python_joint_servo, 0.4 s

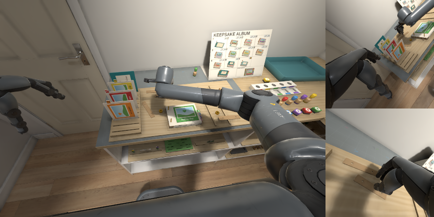R joints 58 40 -70 92 31 -78 88, 660 -99 53, 0 -1 -100, 95 -33 0, 18, tips 17 30 124, 25 64 125, 6 64 125, -13 40 67. L joints 67 146 -64 136 -48 46 164, 372 294 307, 0 1 -100, -94 34 0, 96, tips 17 13 122, 29 -106 123, 6 -107 125, -18 -107 121. Torso joints 676. Base. Head -8 52. Camera 125 -10 574, 61 -9 -79, -14 -99 0
right.servo_j([1.013, 0.700, -1.220, 1.605, 0.546, -1.364, 1.532])
right.gripper.move(0.018)
right.move_thumb(0.017, 0.030, 0.124)
right.move_index(0.025, 0.064, 0.125)
right.move_middle(0.006, 0.064, 0.125)
right.move_ring(-0.013, 0.040, 0.067)
left.servo_j([1.167, 2.544, -1.121, 2.380, -0.845, 0.802, 2.857])
left.gripper.move(0.096)
left.move_thumb(0.017, 0.013, 0.122)
left.move_index(0.029, -0.106, 0.123)
left.move_middle(0.006, -0.107, 0.125)
left.move_ring(-0.018, -0.107, 0.121)
torso.move(0.676)
base.move(0.000, 0.000, 0.000)
head.move(-0.139, 0.906)

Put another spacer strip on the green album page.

right.servo_j([0.991, 0.696, -1.258, 1.607, 0.516, -1.336, 1.571])
right.move_thumb(0.017, 0.029, 0.124)
right.move_ring(-0.013, 0.040, 0.066)
left.servo_j([1.168, 2.544, -1.117, 2.379, -0.843, 0.806, 2.859])
torso.move(0.675)
